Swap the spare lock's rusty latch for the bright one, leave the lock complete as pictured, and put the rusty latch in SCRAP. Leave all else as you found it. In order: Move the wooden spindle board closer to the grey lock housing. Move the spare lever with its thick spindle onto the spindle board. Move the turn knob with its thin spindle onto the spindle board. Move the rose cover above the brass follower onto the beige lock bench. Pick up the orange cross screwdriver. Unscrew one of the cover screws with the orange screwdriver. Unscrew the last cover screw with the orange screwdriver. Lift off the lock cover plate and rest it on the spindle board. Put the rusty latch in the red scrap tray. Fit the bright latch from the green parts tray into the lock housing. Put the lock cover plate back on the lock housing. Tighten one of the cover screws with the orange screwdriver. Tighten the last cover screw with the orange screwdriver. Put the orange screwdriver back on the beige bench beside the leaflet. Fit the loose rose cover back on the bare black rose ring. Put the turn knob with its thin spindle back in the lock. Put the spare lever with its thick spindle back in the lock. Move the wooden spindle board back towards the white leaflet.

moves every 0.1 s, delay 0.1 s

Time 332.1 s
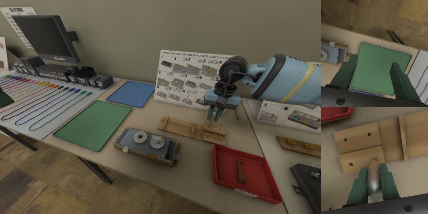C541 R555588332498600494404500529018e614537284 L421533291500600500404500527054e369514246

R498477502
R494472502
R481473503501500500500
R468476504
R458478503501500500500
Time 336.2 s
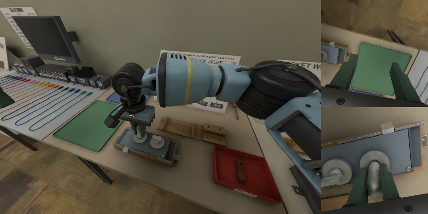C541 R479588312500600499404500529018e557531300 L421533291500600500404500527054e369514246

R501503500501500499500
hold
hold
R501503501500500499516
hold
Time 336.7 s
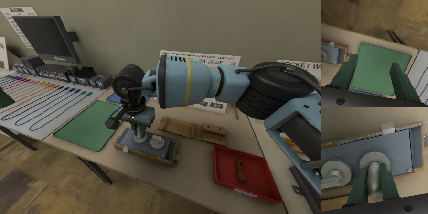C541 R479589312500600499404500529019e557532300 L421533291500600500404500527054e369514247

R500502500500500500500
hold
hold
hold
R500491500
R500482500
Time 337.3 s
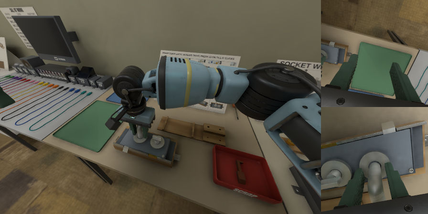C541 R479589312500600499404500529034e556532300 L421533291500600500404500527054e369514246

R500472500
R502467500501500500510
R510468503503500499500e509478495
R522473506505500498500
R537479509509500497500
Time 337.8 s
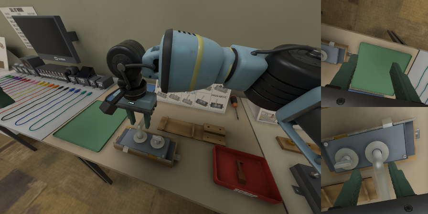C541 R482574313501600502404500529044e558524299 L421533291500600500404500527054e369514246

R548484512512500496500
R553490514513500496500
R553495514513500495500
R551506513513500495500e543495489
R548518512512500496500
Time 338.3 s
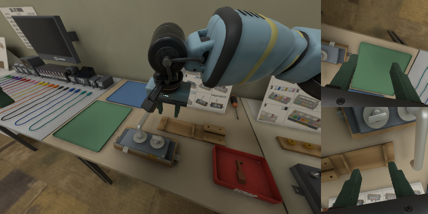C541 R508567320508597525404500529044e579517295 L421533291500600500404500527054e369514246

R544529511511500496500
R539536510510501497500
R535539509509501497500
R532538507508500497500
R523530505506500498500
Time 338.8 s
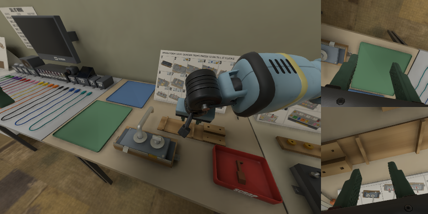C541 R531585326513589543404500529044e598524291 L421533291500600500404500527054e369514246

R515519504504500499500
R507509502
hold
hold
hold
R500506503500500499500
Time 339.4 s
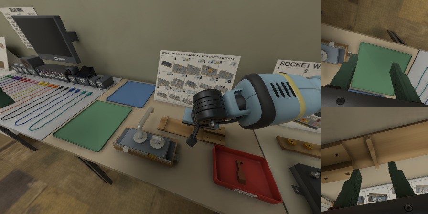C541 R536592327514587547404500529044e604529289 L421533291500600500404500527054e369514246

R501513505
R502519507e497508503
R503521509e499507502
R502518509
R502512506
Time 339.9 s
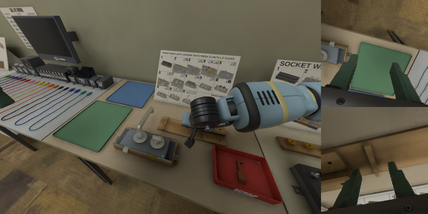C541 R537600330515587547404501529044e603532290 L421533290500600500404500527054e369514246

R501505504
R501503502
hold
hold
R500500499500500500460
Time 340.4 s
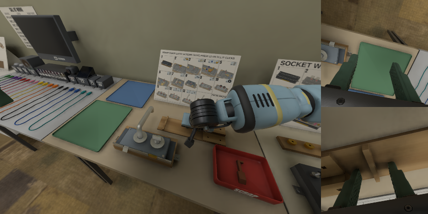C541 R538602332515587547404501529044e603534291 L421532290500600500404500527054e369514246

R500500499500500500460
R500500500500500500464
hold
hold
hold
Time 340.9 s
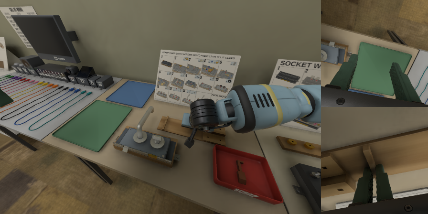C541 R538603332515587547404501529007e603534291 L421532290500600500404500527054e369514246

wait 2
R500494500
R500488500
R503483502
R509483504
R525489510
R539496516
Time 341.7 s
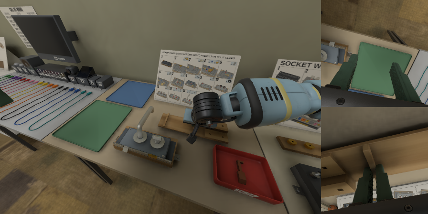C541 R539597333515587547404501529007e605531289 L421532290500600500404500527054e369514246

R546500519
R546501518e528502478
R534506513
R520512508501501499500
R508515504
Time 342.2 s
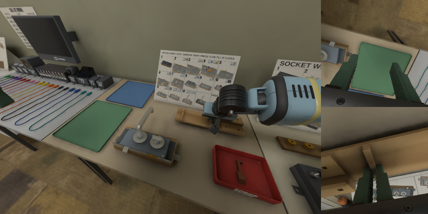C541 R561597342515587547404500529007e619533279 L421533291500600500404500527054e369514246

R502512501
R500509500
R500506499
R500503500
hold
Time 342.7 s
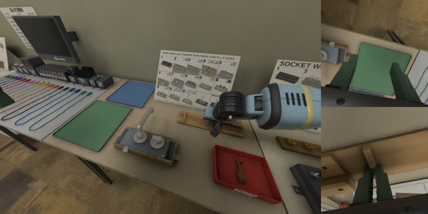C541 R563603343516586548404501529007e620536279 L421533291500600500404500527054e369514247

hold
R500504500500499500519
hold
hold
hold
hold
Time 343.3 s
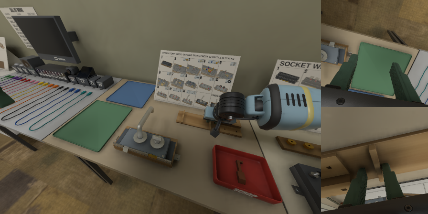C541 R563603343515586548404501529026e620536279 L421533291500600500404500527054e369514247

hold
R500496500
R500488499
R500478497499500500500
R500473494497499500534
R502470486494496501500
R504468478491494502500e510484485
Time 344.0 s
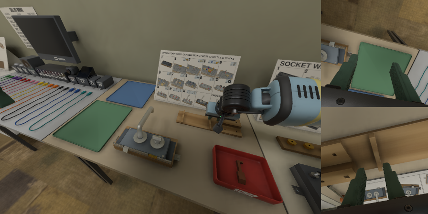C541 R563595342515587546404501528036e621533277 L421533291500600500404500527054e369514246

R505466472489492502500
R506464468487491501500
R506463467486491501500
R506462467486491502500
R506462467486491502500
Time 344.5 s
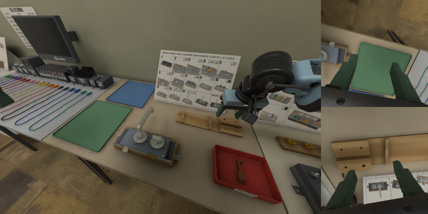C541 R566576327507595529401503514060e628526268 L421533291500600500404500527054e369514246

R507463467486491501500e504486488
R506464468486492501500
R506466470487492501500
R505474477490494501500
R503484485493496501500
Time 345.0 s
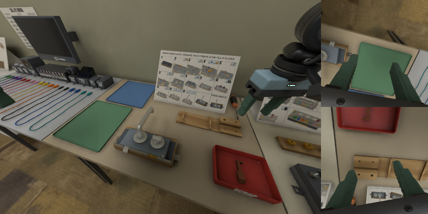C541 R569558311502600508400502499060e630520262 L421533291500600500404500527054e369514247

R502492493
hold
hold
hold
hold
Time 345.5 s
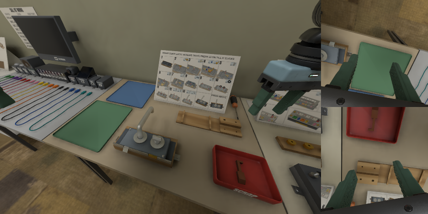C541 R570552305501600500400501493060e630519261 L421533291500600500404500527054e369514246

hold
hold
hold
hold
hold
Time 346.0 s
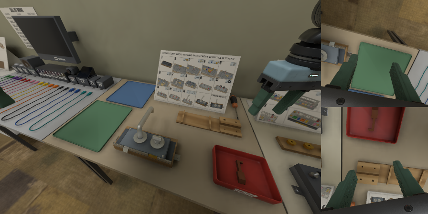C541 R570552305501600500400501493060e630519261 L421533291500600500404500527054e369514246

done
